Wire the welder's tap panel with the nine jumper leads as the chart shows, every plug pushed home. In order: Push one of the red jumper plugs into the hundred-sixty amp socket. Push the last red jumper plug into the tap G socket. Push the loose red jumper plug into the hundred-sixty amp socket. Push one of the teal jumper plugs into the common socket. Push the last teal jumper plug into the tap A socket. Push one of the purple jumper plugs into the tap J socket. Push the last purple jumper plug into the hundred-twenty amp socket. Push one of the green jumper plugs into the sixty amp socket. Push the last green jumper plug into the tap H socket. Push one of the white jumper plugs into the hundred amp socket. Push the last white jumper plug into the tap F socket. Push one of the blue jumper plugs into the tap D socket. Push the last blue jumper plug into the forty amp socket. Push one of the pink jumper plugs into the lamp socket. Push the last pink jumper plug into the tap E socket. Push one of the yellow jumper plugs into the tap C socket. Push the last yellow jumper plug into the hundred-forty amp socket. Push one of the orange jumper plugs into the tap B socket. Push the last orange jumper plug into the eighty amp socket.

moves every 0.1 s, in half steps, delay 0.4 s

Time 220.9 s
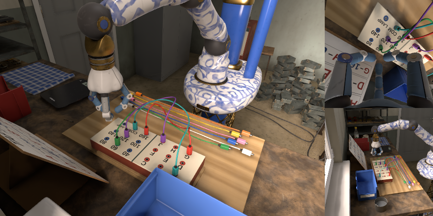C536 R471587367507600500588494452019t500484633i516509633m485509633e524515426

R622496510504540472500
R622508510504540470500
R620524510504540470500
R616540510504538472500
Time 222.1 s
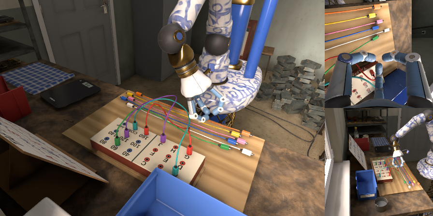C536 R545599373552583480512470406018t500484633i515508633m485509633e545496440

R504528502
R500512502
hold
hold
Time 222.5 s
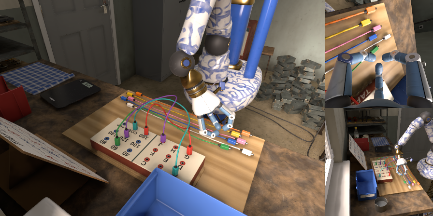C536 R551612374555580477503470405018t500484633i515508633m485509633e543500434

R500500500
hold
hold
R504522496500498500500
R510542490500496500500
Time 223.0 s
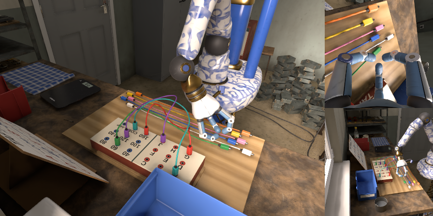C536 R552614374555580477503470405018t500484633i515508633m485509633e542500434

R510544490
R508536496
R504524500
R500518500
R500512500
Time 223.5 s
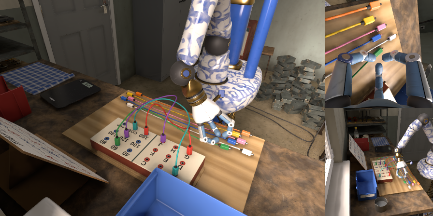C536 R553621372556580478505470405018t500484633i515508633m485509633e540504429

R500508502
R500508500
Rt500498501
Rm500498500
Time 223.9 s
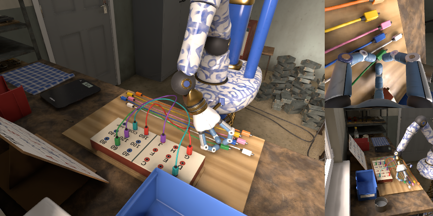C536 R554625372556580478505470405017t500484632i515508633m485509633e539506426

Rt500497502
Rt500501502i497498500m502497500
Rt500504501i495497499m504496500
hold
Rt500504500i495497499m504496499
Rt500505500i499500500m504497500
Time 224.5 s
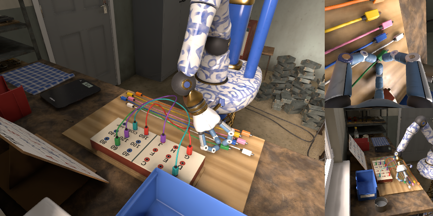C536 R554625373555580478504470405016t500485632i514508633m486510633e539506426

Rt500500499m500499500
Rt500503498i495497497m504497497
Rt500504497i493496496m505496496
hold
Rm505497497
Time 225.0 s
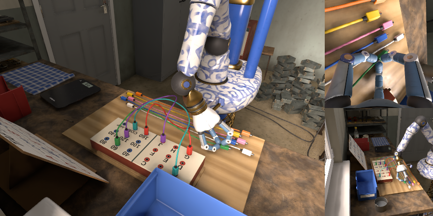C536 R553625373556580478504470405009t500488633i512507633m490506633e539506426

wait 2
R502502498
R502496498
R502490498
R502482500
R500476500t500504498i496498499m506497496
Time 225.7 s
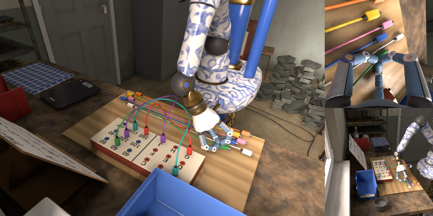C536 R553625373556580477504470405006t500489632i510505631m491505632e539506426

R500476500i499500500m504497497
R500484500i498500500m505496497
Rt500504498i497499499m506496496
Rt500505497i496498498m507495495
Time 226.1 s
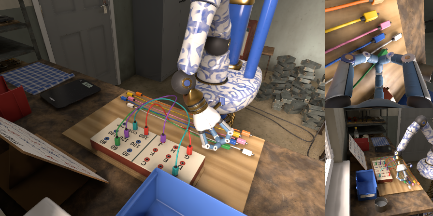C536 R554622373556580478505470405002t500490632i506503629m492506632e540504428

hold
R500498500
R500490500t500505497
R500480500
